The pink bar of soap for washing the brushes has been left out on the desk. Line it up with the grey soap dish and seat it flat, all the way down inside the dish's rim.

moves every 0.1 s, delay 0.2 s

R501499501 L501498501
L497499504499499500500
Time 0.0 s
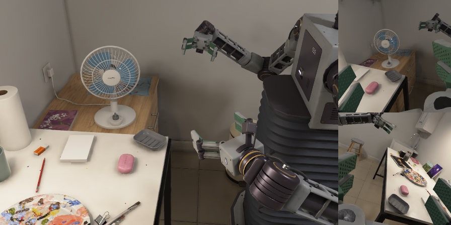C532 R531628568480506402403483518112e629677631 L531619421462507592590482539112e642661381

L491502510498497500500
L482505518495493499500
L473509526493490498500
L469511531492487497500
L467513532491485496500
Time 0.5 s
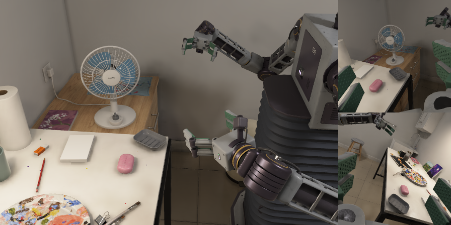C532 R531628568480506402403483518112e629677631 L523622428454514588586483548112e640658379

L469514531491485496500
L471514529491486496500
L474513526492486496500
L479511522493488496500e481460484
L482510519494489497500e479458487
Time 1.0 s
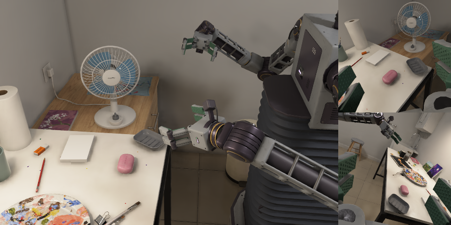C532 R531628568480506402403483518112e629677631 L506630444436531570570486570112e634641369

L483510517495490497500
L486509515496491497500
L488507513496492497500
L489507511496493497500
L489507511496493497500
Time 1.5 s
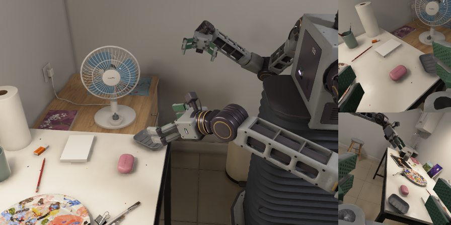C532 R531628569480506402403483518112e629677631 L497636453427541555556489582112e622618364

L489508511496493497500e472449507
L489509512497493497500e470458511
L489509513497493497500e469464514
L488509512496493497500
L485513514496491495500
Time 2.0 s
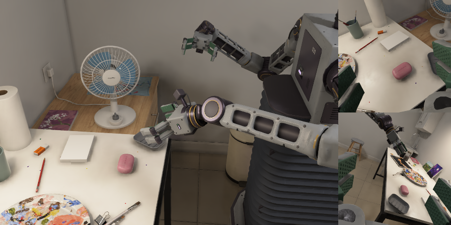C532 R531628569480506402403483518112e629677631 L490642459424549542544492589112e607594368

L481517518496489494500
L478521520495488494500
L477524519495488493500
L478527518495487493500
L478531517496487493500
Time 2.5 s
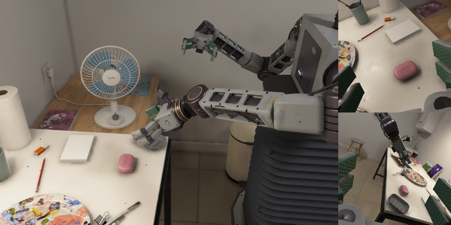C532 R531628569480506402403483518112e629677631 L478653468424561523525496597112e584581384

L479534514496488493500
L483532509497490494500
L488526505498493496500
R502498499 L493518501
L496511499500499499500
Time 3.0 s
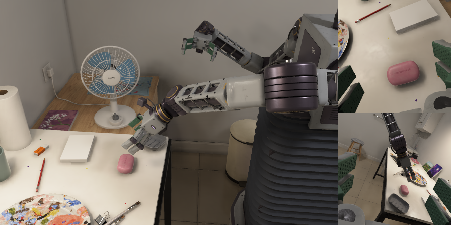C532 R531628569480506402403483518112e629677631 L468670476429570504506500600112e565581404

L499505498
hold
hold
hold
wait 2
L501497499
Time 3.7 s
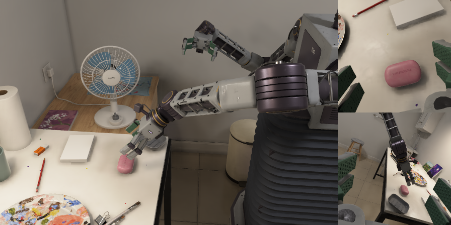C532 R531628569480506402403483518112e629677631 L466674476429571503505500600112e563582406

hold
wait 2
L501498499
L501497498
L501496496500500501500
L500495495
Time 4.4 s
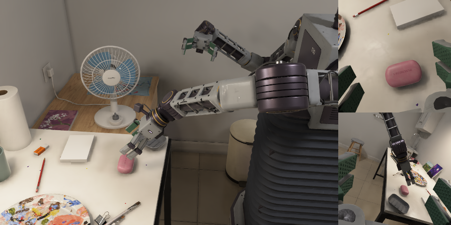C532 R531628569480506402403483518112e629677631 L466673475429571503505500600112e563582405

L500493493500499501500
L500491490500498501500
L500490488e504495497
L499489487500499501500e505493497
L499486486500498502500e506494495
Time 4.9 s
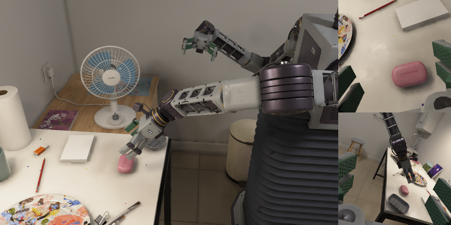C532 R531628569480506402403483518112e629677631 L466670470428569502503500600112e566581403

L499486484500497502500e507494494
L499484482e508494493
L500484481501498502500e509494492
L501482480501497502500e511493491
L502482479501497502500e511493491
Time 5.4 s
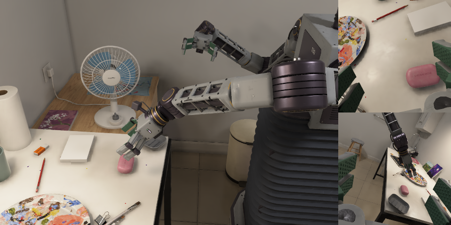C532 R531628569481506402403483518112e629677631 L465663462426567500499500600112e571577398

L502481478501497502500e512494490
L502480477501497502500e513494490
L503481477501497502500e514495490
L504480477502497503500e515496489
L505480476502496503500e516496488
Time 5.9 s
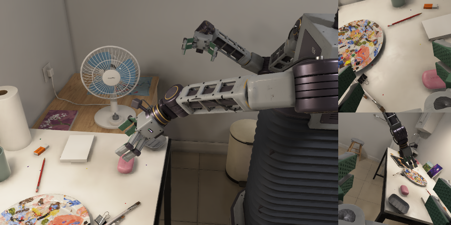C532 R531628569481506402403483518112e629677631 L466653450423564497494497600112e580573391

L506480476501496502500e516497489
L507481475501496502500e517498489
L508482475502496502500e518500488
L508481474502496502500e518502487
L508483474501497502500e518502488
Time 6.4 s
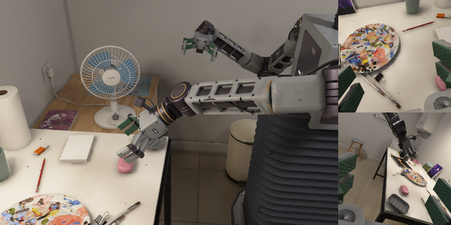C532 R531628569481506402403483518112e629677631 L469642435421560494487493599112e591573383

L509485474500497502500
L510486474500496502500
L510487473500496501500
L511489474499496500500e516508490
L511491475499497500500e515509491
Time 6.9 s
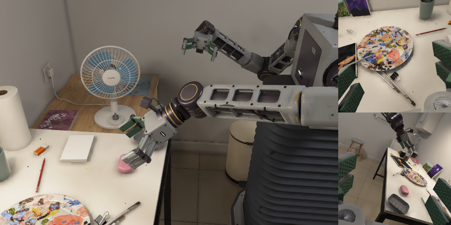C532 R531628569480506402403483518112e629677631 L473636422419558490482492598112e603577375

L511493477499497500500e515512490
L512495479e514514491
L512497481499498499500e513515492
L511499484
L511500488499499498500
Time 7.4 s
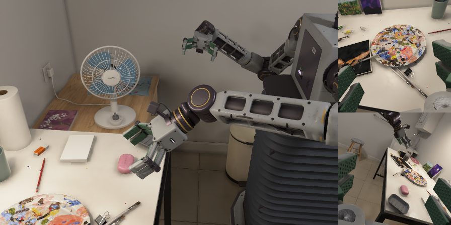C532 R531628568481506402403483518112e629677631 L480633409420559486477493597112e613586369

L510501492
L509502495500500498500
L509503497500501498500
L509502500500502498500e505521496
L508502504500503499500e502520498
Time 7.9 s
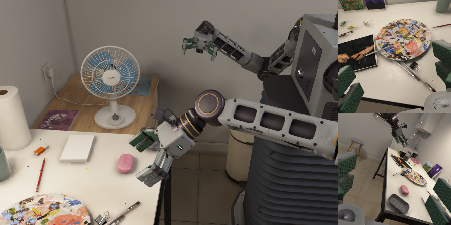C532 R531628568481506402403483518112e629677631 L483635405422561486478494597112e617598365

L507502507500503499500e501519498
L507503509500504498500e497520500
L506502511500504498500
L506503513500505499500
L504500514500505499500
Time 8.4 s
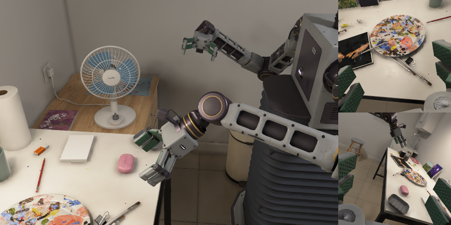C532 R531628568480506402403483518112e629677631 L486637409423564491484494599112e617609365

L504499515500505499500e493524503
L503499517500505499500e494519502
L503498517500505500500e492518504
L503498518500506500500e491520505
L502497517500506500500e491517505
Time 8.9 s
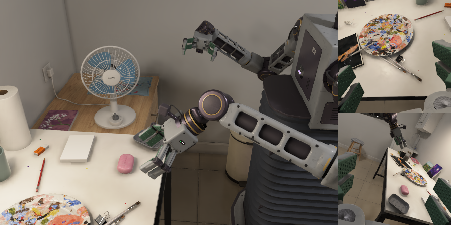C532 R531628568480506402403483518112e629677631 L487638418424565498493495600112e615618366

L502498516500505500500e489515506
L502497515500505500500e491514505
L502497515499505500500e491512505
L502497514499504500500
L502496512500503500500
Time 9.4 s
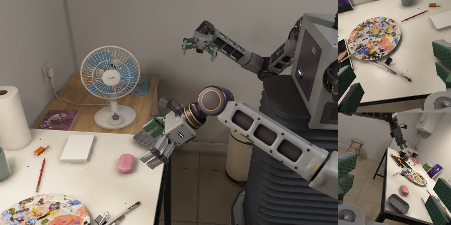C532 R531628568480506402403483518112e629677631 L487637426424565505503496600112e611624368

L502497510500503500500
L501497509500503500500
L501497508500503500500
L501497506
L502498504
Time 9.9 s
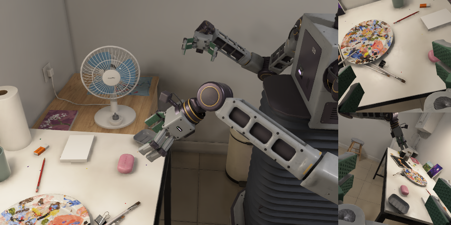C532 R531628568480506402403483518112e629677631 L487636432425565509509496600112e608628369

L502498502
hold
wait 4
L502499501
hold
hold
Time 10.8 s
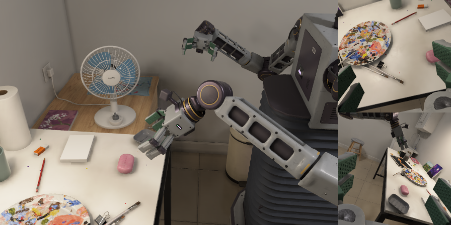C532 R531628568480506402403483518112e629677631 L487636433425565510509496599112e607628370

hold
L497501509
L493505519499500500500
L488512531499500499500
L485516540499499499500
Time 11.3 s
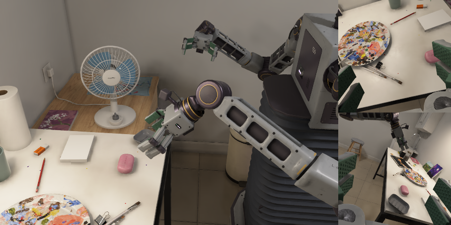C532 R531628568480506402403483518112e629677631 L485637437425566510509496599112e603633373

L484521545498499499500
L485524546498499499500
L486528544499499498500
L486531541499499498500
L485535536499499499500
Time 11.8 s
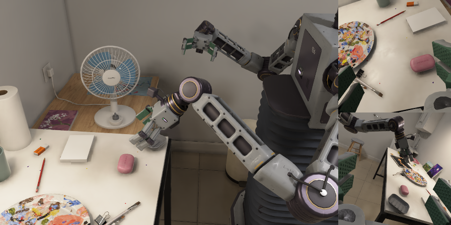C532 R531628569480506402403483518112e629677631 L476650459427569507508498600112e585648390

L485537532499499499500
L487535523
L489531514499499500500
L492524506
L495516502500500500500
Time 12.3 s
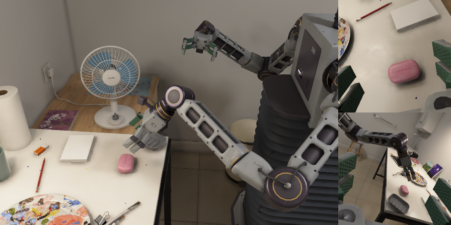C532 R531628569480506402403483518112e629677631 L467671475429570503505501600112e577656404

L498508499
hold
L501499499
hold
hold
L498504499
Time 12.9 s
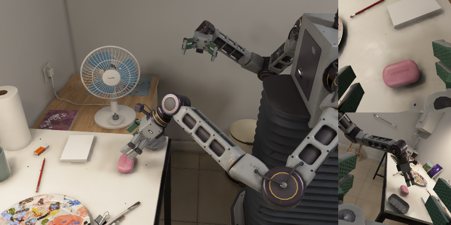C532 R531628569480506402403483518112e629677631 L466674476429570504506501600112e577658406

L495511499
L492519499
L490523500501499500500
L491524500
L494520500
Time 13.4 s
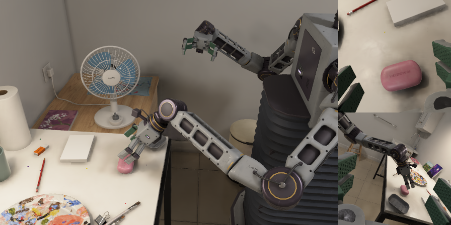C532 R531628569480506402403483518112e629677631 L463682475429571503505500600112e577659408

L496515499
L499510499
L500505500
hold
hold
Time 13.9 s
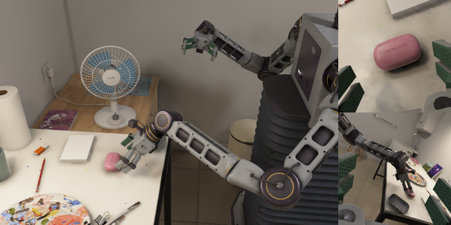C532 R531628569480506402403483518112e629677631 L460691475429571503505500600112e578661410

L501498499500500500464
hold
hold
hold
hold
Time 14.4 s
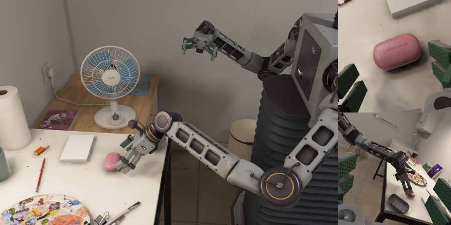C532 R531628569480506402403483518112e629677631 L460690475429571503505500600086e578661410

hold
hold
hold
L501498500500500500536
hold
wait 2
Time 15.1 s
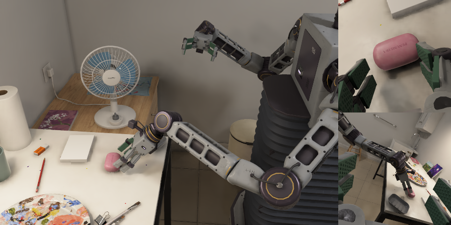C532 R531628569480506402403483518112e629677631 L460690475429571503505500600085e578661410

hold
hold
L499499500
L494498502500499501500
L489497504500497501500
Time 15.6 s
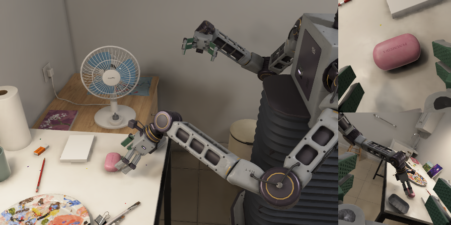C532 R531628569480506402403483518112e629677631 L460690475429571503505500600112e578661410

L484497505500495500500
L482497504500496500500e482490514
L483498502e483486508
L486498499500499501500e488491507
L491499500
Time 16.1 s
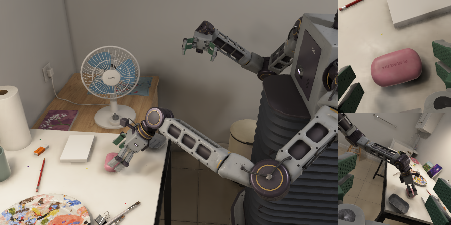C532 R531628569480506402403483518112e629677631 L451690477429570499499500600112e571658416

L494499499
hold
hold
L501498500500500500464
hold
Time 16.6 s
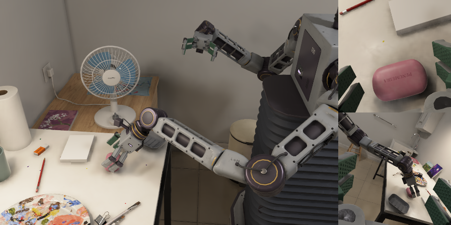C532 R531628569480506402403483518112e629677631 L448690477429570499498500600112e569657417

hold
hold
hold
L502499499
hold
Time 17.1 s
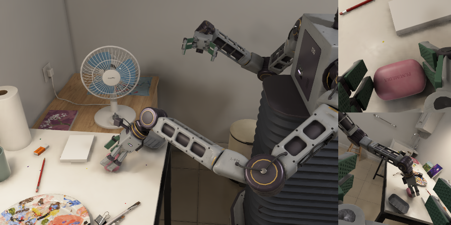C532 R531628569480506402403483518112e629677631 L448690477429570499498500600083e569657418

hold
L501499499500500500490
hold
hold
hold
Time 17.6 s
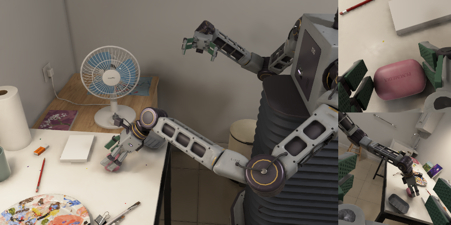C532 R531628569480506402403483518112e629677631 L448690477429570499498500600082e569657417

hold
L501490500e495492499
L503480502500498500500e491484496
L507469506500492500500e486478499
L514466512500486500500e482476505
L519469517500483500500e481476511
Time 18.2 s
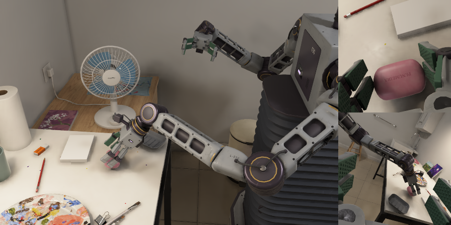C532 R531628569481506402403483518112e629677631 L449684478429570495493500600082e566652416

L522477521500482500500e481479518
L524485523500481500500e481480523
L525490523500481500500e481480526
L525493523500482499500e482480528
L525496523500482499500e484481531
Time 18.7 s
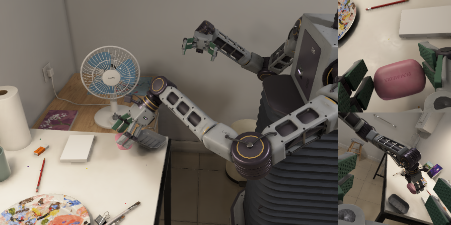C532 R531628569481506402403483518112e629677631 L462673491435570470458500591082e557640424

L526498524500481500500e486483534
L526500524500481500500e487483537
L526504524500482500500e490485537
L525507523501483500500e492487537
L522510519501485500500e495491533
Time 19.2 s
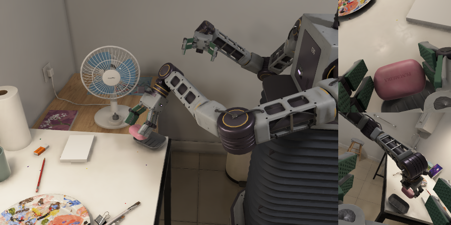C532 R531628569480506402403483518112e629677631 L474674502448570451432500573082e550631440

L517513514500488499500e498495528
L511512509500492500500e499497521
L507510505500496500500e500499512
hold
L501500499
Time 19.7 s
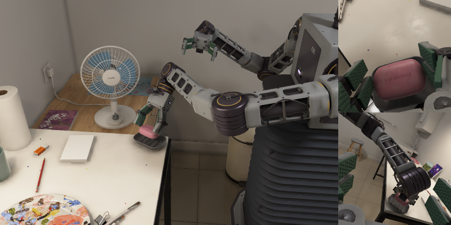C532 R531628569480506402403483518112e629677631 L482681510458570442419500559082e548628453

L501498499501500500500
hold
L501499499
L500501498
L500502498e499496503
